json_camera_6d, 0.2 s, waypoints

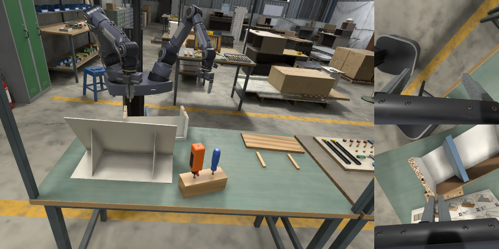R -284 -143 1072, -10 87 49, 98 17 -10, 6. L 108 -240 1431, -12 86 49, 61 45 -65, 104. Base. Camera 682, 11 -86 -49
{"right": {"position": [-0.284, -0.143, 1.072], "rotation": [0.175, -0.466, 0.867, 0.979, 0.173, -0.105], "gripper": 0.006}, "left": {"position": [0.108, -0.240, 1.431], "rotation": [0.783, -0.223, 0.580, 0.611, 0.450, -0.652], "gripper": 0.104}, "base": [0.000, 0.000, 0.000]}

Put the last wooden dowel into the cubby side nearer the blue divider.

{"right": {"position": [-0.316, -0.139, 1.098], "rotation": [0.184, -0.470, 0.863, 0.977, 0.180, -0.111], "gripper": 0.000}, "left": {"position": [0.109, -0.240, 1.431], "rotation": [0.783, -0.224, 0.580, 0.611, 0.449, -0.652], "gripper": 0.104}, "base": [0.000, 0.000, 0.001]}
